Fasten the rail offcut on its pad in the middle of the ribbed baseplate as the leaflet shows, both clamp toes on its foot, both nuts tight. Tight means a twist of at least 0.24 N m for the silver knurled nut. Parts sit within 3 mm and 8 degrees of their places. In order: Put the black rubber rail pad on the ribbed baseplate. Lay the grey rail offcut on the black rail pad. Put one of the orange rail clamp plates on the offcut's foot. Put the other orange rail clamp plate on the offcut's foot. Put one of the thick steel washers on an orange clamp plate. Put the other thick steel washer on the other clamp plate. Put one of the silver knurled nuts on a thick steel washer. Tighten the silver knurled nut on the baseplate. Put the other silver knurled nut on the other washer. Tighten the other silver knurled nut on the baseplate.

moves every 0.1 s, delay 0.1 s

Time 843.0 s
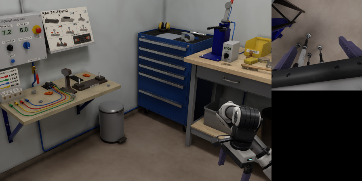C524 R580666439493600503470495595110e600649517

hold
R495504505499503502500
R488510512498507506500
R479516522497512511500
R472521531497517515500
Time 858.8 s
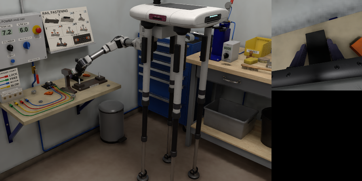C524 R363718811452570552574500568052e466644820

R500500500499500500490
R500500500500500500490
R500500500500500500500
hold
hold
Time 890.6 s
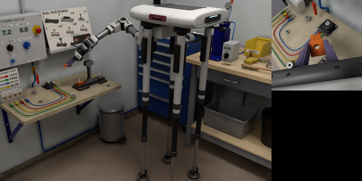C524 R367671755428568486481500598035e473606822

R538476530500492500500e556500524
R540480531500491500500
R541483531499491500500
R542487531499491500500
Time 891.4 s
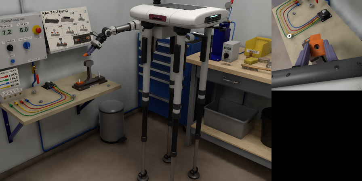C524 R401658782434568468457500590035e522609837

R541518529500490501500
R538526526499490501500
R535533523499490501500
R530540519499490501500
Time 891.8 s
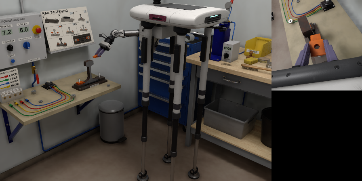C524 R418665794438567459445500583035e543628837

R525544515499491501500
R518545509499491501500
R512543505499492501500
R506534500499494501500
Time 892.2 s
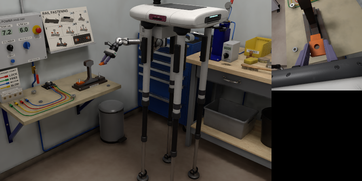C524 R430686801444565448432500574035e553646833

R502523498500496500500
R500511498
R499503499500500500500
hold
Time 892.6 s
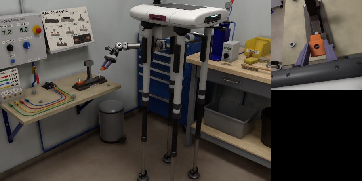C524 R431694801446565446429500570035e552653831

R500499500
R499500499
R493500494
R486501487
R481501483
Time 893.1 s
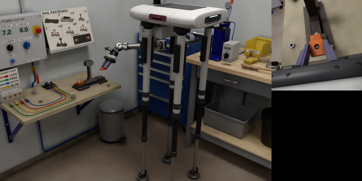C524 R429694800446564446429500571035e551653832

R480501482499500499500
R484503486
R489505490
R495506495
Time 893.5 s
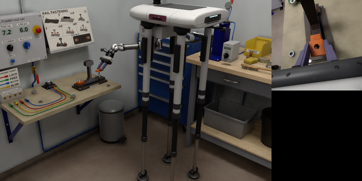C524 R421696793447565445429502570035e542653835

R499508499
R500511500
R500514500
R500516500
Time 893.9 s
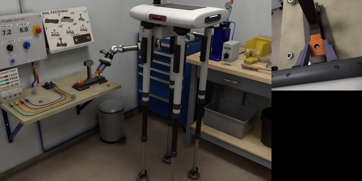C524 R420699791447565445429501570035e541655835

R500516501
R500515500
R500514500
R500508500
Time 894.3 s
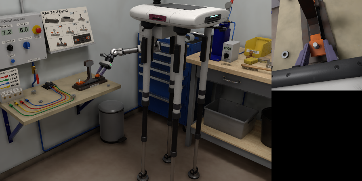C524 R420706791447565445429501570035e541658834

hold
R500500500
hold
R500500500500501500511
hold
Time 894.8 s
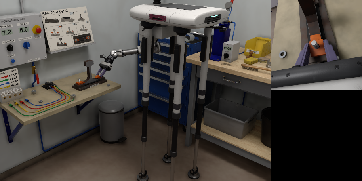C524 R420709791447565445429501570035e540659833

R500500500500500500500
hold
hold
hold
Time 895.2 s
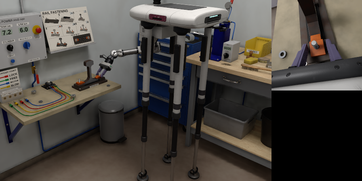C524 R420709791447565446429501571046e540659833

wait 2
R504491504
R508481507500500500513
R516472507e518489498
R522468501
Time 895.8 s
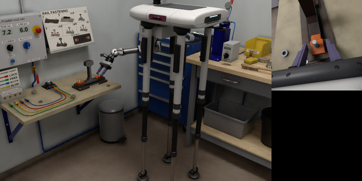C524 R422705793447565446429501571046e542657834

R530477488
R534491474500499501500
R532505465
R528513462
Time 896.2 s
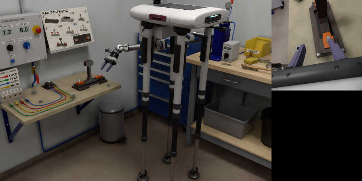C524 R434696788446565446429501571059e555653831

R521518463500499500500
R514520467
R507518475
R502514484
